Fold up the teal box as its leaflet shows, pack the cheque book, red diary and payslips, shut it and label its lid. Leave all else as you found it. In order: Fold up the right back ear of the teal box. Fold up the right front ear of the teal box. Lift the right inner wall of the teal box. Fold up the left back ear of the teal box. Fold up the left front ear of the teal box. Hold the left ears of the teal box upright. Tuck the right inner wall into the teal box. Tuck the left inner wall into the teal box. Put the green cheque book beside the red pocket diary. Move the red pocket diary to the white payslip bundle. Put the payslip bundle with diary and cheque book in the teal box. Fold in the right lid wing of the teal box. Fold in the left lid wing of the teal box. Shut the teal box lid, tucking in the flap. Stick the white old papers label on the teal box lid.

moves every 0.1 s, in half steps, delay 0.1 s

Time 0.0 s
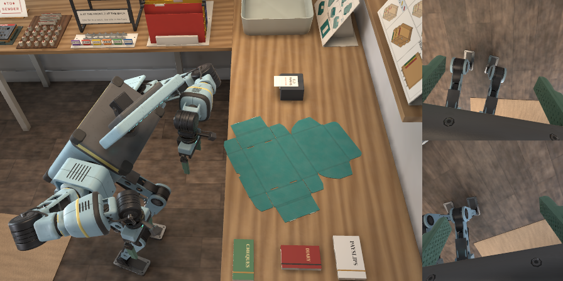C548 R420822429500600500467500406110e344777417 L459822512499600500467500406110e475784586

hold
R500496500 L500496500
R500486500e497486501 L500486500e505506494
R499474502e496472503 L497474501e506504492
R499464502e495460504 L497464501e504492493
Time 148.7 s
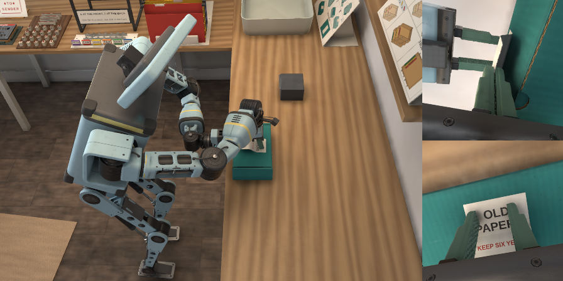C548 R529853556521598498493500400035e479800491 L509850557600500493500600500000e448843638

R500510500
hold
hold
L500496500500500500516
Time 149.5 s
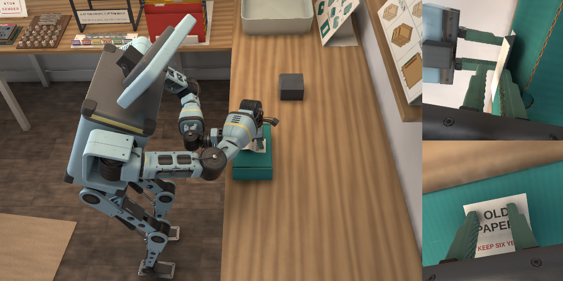C548 R529853556521598499493500400035e479801491 L509849557600500493500600500016e448843638

L496500500
L471498503e493502505
L444496507e482504509
L438496520
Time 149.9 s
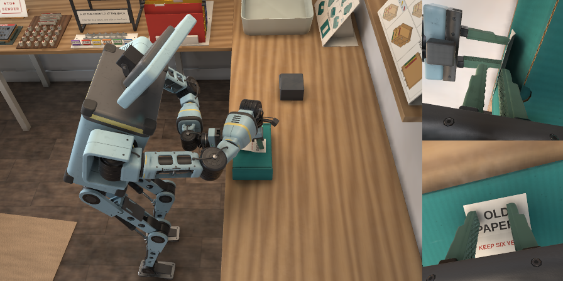C548 R529853556521598499493500400035e479801491 L505848557600500492500600500016e448843639

R501506498 L448498538
R501492498 L472500567
R496478498 L493502591e476454585
R466474500 L502502600501500498500e480438591
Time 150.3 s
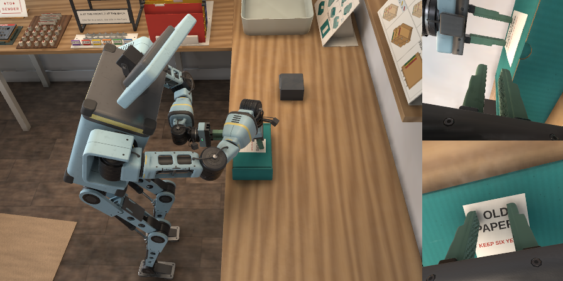C548 R529852556521598498493500400035e479800491 L496848568600501493499600500016e441842647

R437486503 L503504594
R449508503 L502502557
R479528501 L502500522500500500500
R498530499
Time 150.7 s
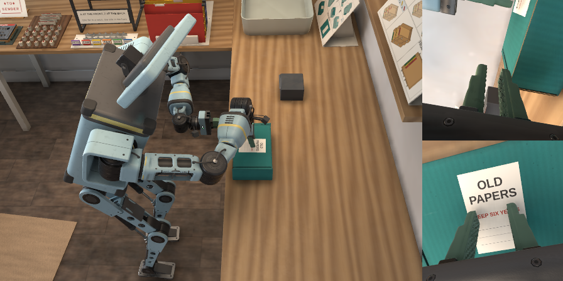C548 R520851557521598498493500400035e479801486 L496849584600500493500600500016e437830663

R500520500
hold
R498504499
R497490501
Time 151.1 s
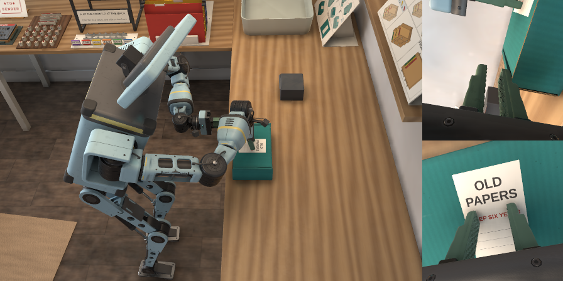C548 R520854556521598498492500400035e478803486 L497848584600500493500600500016e437830664

R493474501
R462470503e505488491
R435484504
R448510504
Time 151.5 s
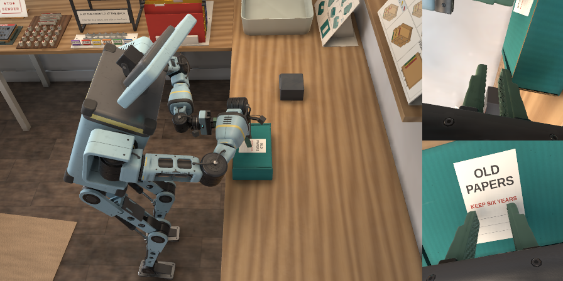C548 R514850557521598498493500400035e479802485 L497848584600500493500600500016e437830663

R478530500
R496532500
R500522500
hold
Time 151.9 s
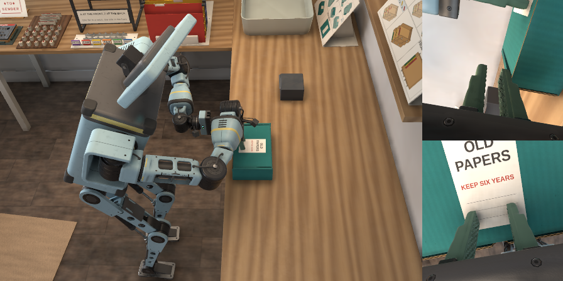C548 R510854557521598498493500400035e478805484 L497849584600500493500600500016e437830663

R500508500
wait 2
R499468497 L491484500
R499430488499500502525 L481468501
R496416464e513460466 L477460501
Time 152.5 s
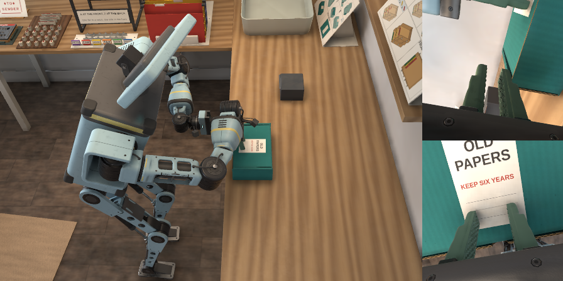C548 R510852557521598498493500400035e478805484 L496847584600500493500600500016e436829664

R491432439e510468442 L477462501
R492444421e507462422 L477462501
R492452417500500500500e503456416 L479464501500500500540
R491454414e497458415 L487476500500500500540
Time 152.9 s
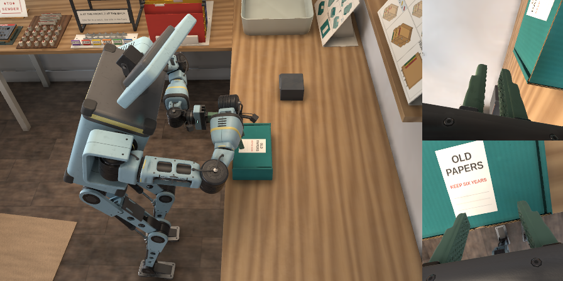C548 R508837546521598498493500400060e480797473 L491839585600500492500600500016e435828666

R490458420e492452419 L496492500500500500537
R495472450e494460447
R499490481
hold
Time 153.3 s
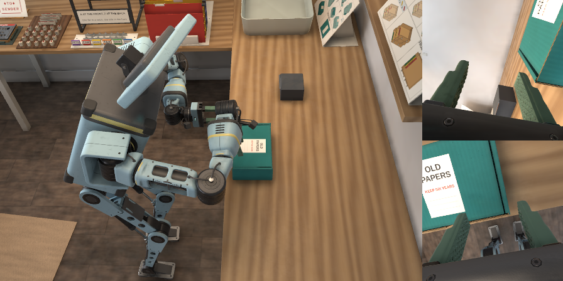C548 R506828530521598499493500400060e479788457 L489836584600501492499600500060e435827666

hold
L500500500
hold
hold
L500502500
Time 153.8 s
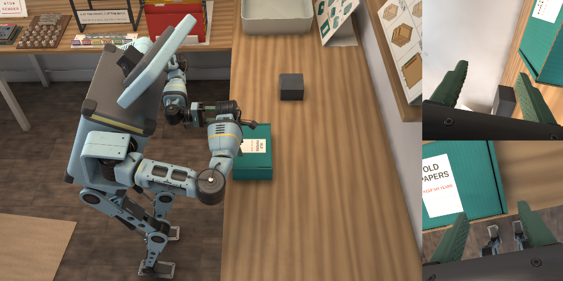C548 R506828530521598498493500400060e479787456 L489836585600500492500600500060e435828666

hold
hold
hold
hold
